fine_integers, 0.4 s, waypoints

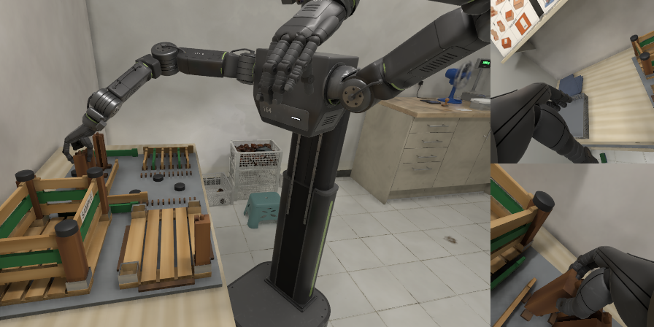R 612 -405 170, 0 0 -100, 88 -48 0, 29, tips 13 17 104, 20 59 105, 5 59 105, -8 34 48, -18 34 43. L 492 287 499, 0 0 -100, -100 0 0, 81, tips 13 10 103, 18 -89 104, 3 -90 105, -11 -90 102, -24 -88 86. Base. Camera 813 531 570, -65 -64 -42, -72 69 7
61160,-40489,16989,-27046,-15975,55,2931,1281,1704,10432,2009,5894,10515,548,5896,10539,-826,3442,4791,-1805,3386,4341,49155,28732,49926,22207,-22196,-37,8060,1261,1034,10330,1775,-8904,10425,338,-8953,10525,-1056,-9012,10210,-2367,-8787,8574,0,0,0

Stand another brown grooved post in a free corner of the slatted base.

56437,-34871,20316,-24298,-19957,-15,1467,1388,3200,10129,1862,5175,10410,514,5153,10318,-831,3457,4758,-1776,3393,4338,49049,28754,49959,22209,-22203,-16,8060,1261,1034,10330,1775,-8904,10425,338,-8953,10525,-1056,-9012,10210,-2367,-8787,8574,10,-5,3
